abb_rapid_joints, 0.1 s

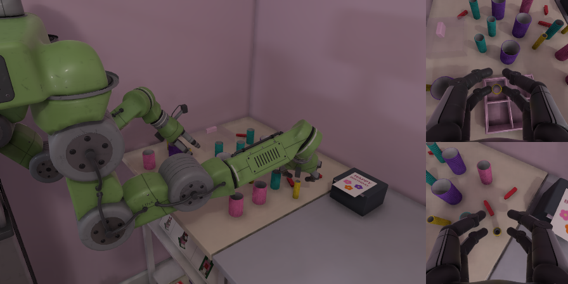R joints 9 2 84 17 53 -88 71, 690 -184 94, 53 37 -77, 57 -82 0, 37, tips 18 -27 147, 18 26 147, -18 26 147, -18 -26 146. L joints -13 -51 78 98 28 -102 127, 483 119 108, 64 -8 -76, -13 -99 0, 15, tips 18 16 146, 18 -15 147, -18 -16 146, -18 16 146. Torso joints 591. Base. Camera -31 -724 654, 51 72 -47, 81 -58 1
T_ROB_R: MoveAbsJ [9.3,2.2,84.2,16.5,53.4,-87.7,70.9], vmax, fine, tool0;
T_ROB_R: g_MoveTo 36.9;
T_ROB_R: Set_thumb [18.4,-26.6,146.6];
T_ROB_R: Set_index [18.4,26.3,146.8];
T_ROB_R: Set_middle [-18.4,26.3,146.9];
T_ROB_R: Set_ring [-18.4,-25.9,146.4];
T_ROB_L: MoveAbsJ [-13.4,-51.1,77.5,98.2,27.8,-101.9,126.7], vmax, fine, tool0;
T_ROB_L: g_MoveTo 15.5;
T_ROB_L: Set_thumb [18.4,16.0,146.2];
T_ROB_L: Set_index [18.4,-15.5,146.8];
T_ROB_L: Set_middle [-18.4,-16.4,146.1];
T_ROB_L: Set_ring [-18.4,16.1,146.1];
Set_torso [591.0];
Set_base [0.0,0.0,0.0];

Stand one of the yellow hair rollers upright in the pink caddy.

T_ROB_R: MoveAbsJ [9.2,1.7,82.2,17.0,52.7,-85.2,69.0], vmax, fine, tool0;
T_ROB_R: Set_thumb [18.4,-26.2,147.0];
T_ROB_R: Set_index [18.4,26.0,146.4];
T_ROB_R: Set_middle [-18.4,26.0,146.4];
T_ROB_R: Set_ring [-18.4,-26.1,146.4];
T_ROB_L: MoveAbsJ [-13.6,-51.1,73.5,98.3,25.3,-96.7,124.7], vmax, fine, tool0;
T_ROB_L: g_MoveTo 15.6;
T_ROB_L: Set_index [18.4,-15.8,146.9];
T_ROB_L: Set_middle [-18.4,-12.4,145.1];
T_ROB_L: Set_ring [-18.4,13.2,145.1];
Set_base [0.2,0.0,0.0];
